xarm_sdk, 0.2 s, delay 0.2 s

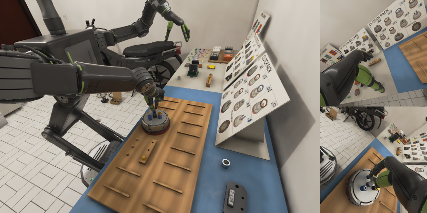R 440 -67 103, 1 0 -100, 3 100 0, 0, tips 12 40 123, 22 46 122, 5 61 126, -10 43 56, -22 42 51. L 495 291 317, 0 0 -100, -100 0 0, 96, tips 15 12 123, 21 -106 124, 4 -106 125, -13 -107 122, -28 -104 102. Base. Camera 625 -566 505, -23 77 -60, 97 24 -7
right.set_servo_cartesian([440.3, -66.7, 103.3, 180.0, 0.6, 178.5])
right.set_gripper_position(0)
right.move_thumb(12.5, 40.5, 123.2)
right.move_index(22.3, 45.9, 122.4)
right.move_middle(4.9, 60.5, 125.7)
right.move_ring(-10.1, 43.3, 55.7)
right.move_little(-22.0, 41.5, 50.5)
left.set_servo_cartesian([494.8, 291.5, 317.3, 179.9, 0.0, -90.0])
left.set_gripper_position(850)
left.move_thumb(15.1, 12.0, 123.1)
left.move_index(21.1, -105.6, 124.2)
left.move_middle(4.0, -106.2, 125.3)
left.move_ring(-12.5, -106.9, 121.5)
left.move_little(-28.1, -104.4, 102.2)
base.move(0.0, 0.0, 0.0)

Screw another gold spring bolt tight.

right.set_servo_cartesian([442.1, -66.0, 101.3, 180.0, 1.0, 178.8])
right.set_gripper_position(159)
right.move_thumb(13.5, 30.2, 123.5)
right.move_index(24.7, 60.5, 124.0)
right.move_middle(5.3, 70.8, 125.3)
right.move_ring(-10.0, 42.3, 57.2)
right.move_little(-21.5, 39.5, 52.5)
left.set_servo_cartesian([495.2, 291.8, 317.1, 179.9, -0.1, -90.0])
base.move(0.1, 0.0, 0.0)
